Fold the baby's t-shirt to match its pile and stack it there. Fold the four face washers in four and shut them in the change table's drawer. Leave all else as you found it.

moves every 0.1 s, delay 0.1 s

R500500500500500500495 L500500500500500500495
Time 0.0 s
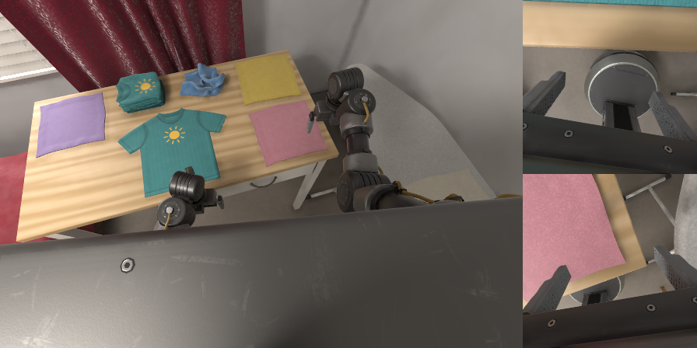C566 R554669371500600500600500510110e556623295 L447695305500600500600500510110e431637229

R499497500502500500500 L498491500502500500500
R499492500506500501494 L496477499506500501492
R498488499509500501500 L494466498509500501500
R498486497510500501495 L492464497510500501495
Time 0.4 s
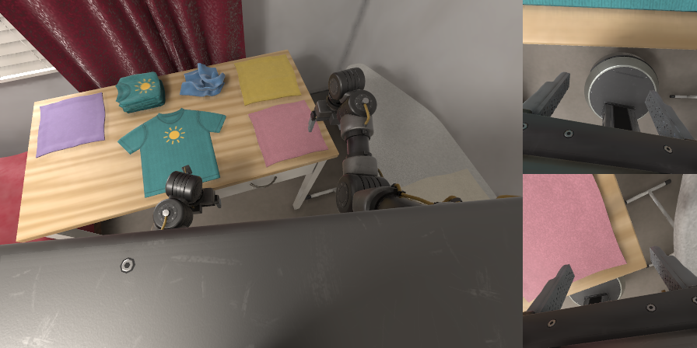C566 R553667371499600505600500510100e556624293 L446689305499600505600500510100e429636227

R497486498510500501500 L493465498510500501500
R497488499510500501495 L494468499510500501495
R497490499510500501500 L495472500510500501500
R497491499510500501496 L496475501510500501497
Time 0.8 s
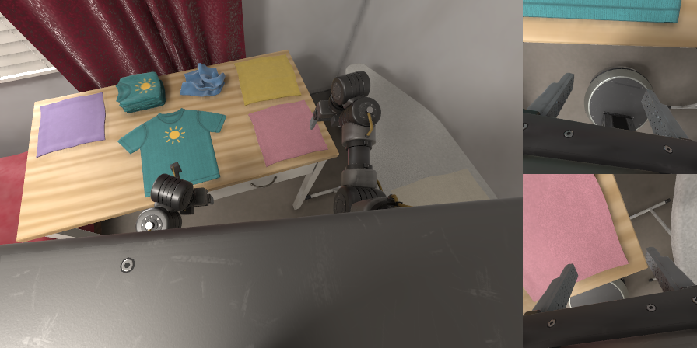C566 R552662370498598519600500510090e555628287 L443675304498598519600500510090e421635222

R497491498509495498500 L497478501508505502500
R496491498507488495497 L498482501505512505496
R496492497505484493500 L498484503503517508500
R496493497504482492496 L498485506503518509496
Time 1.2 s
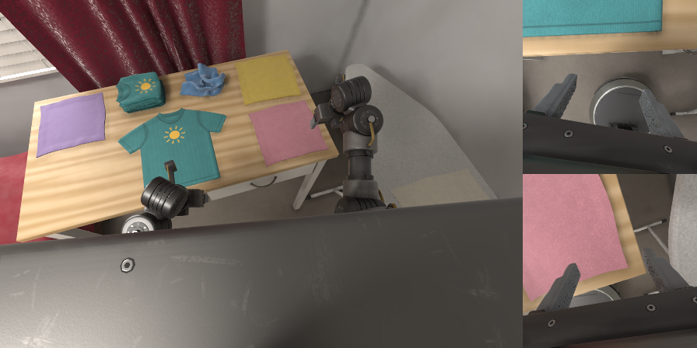C566 R551658370499595530598495520083e555630281 L442667305496596529600505499083e412634221

R496493496504482491500 L498485507502518509500
R496492495504482491496 L498485507502518509497
R496492493504482492500 L497485508502518509500
R497493492504482492497 L496486509503518509496
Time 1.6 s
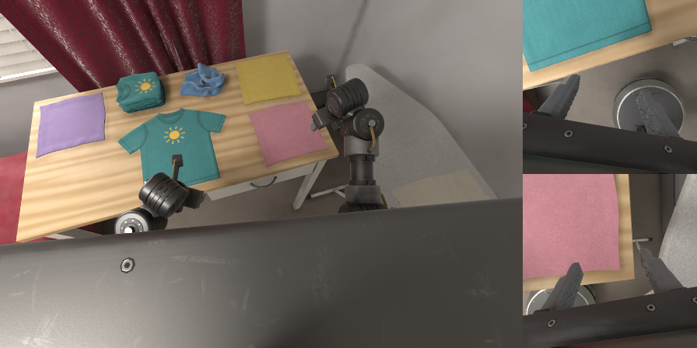C566 R549655368502593536588481543075e557631278 L441660307491594534595518475076e407633225

R496493492504481492500 L496487511503519509500
R496493492504481492496 L496488513502519509496
R495494491504482492500 L496488514502518509500
R496494490504482491496 L495488515503518509497
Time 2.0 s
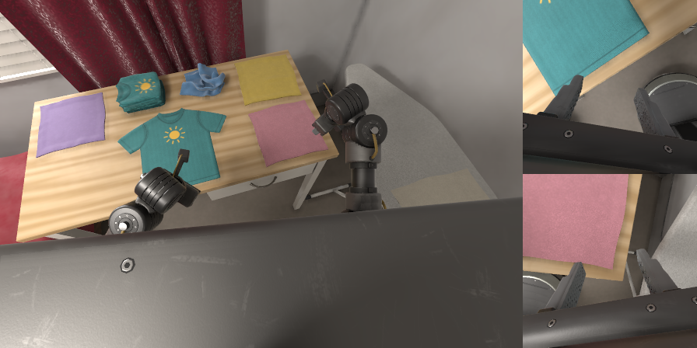C566 R548652364502591542572469563068e557632274 L440655312490591540582530452068e405633230

R496494490504482491500 L495489515503518509500
R495494488504482492497 L494489517503518509496
R495495488504482492500 L494491518503518509500
R495495488504482492496 L494492519503518509497
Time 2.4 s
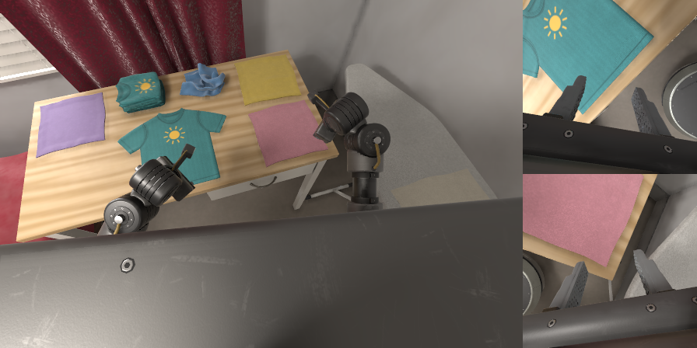C566 R546649360502588548549458576061e557634269 L437651319489588546563542435061e403632234

R495496487504482491500 L494492519502518509500
R494496486504482492497 L494493520502518509496
R495497486504481492500 L494495521503518509500
R494497485504481492496e488502482 L493496523503519509496
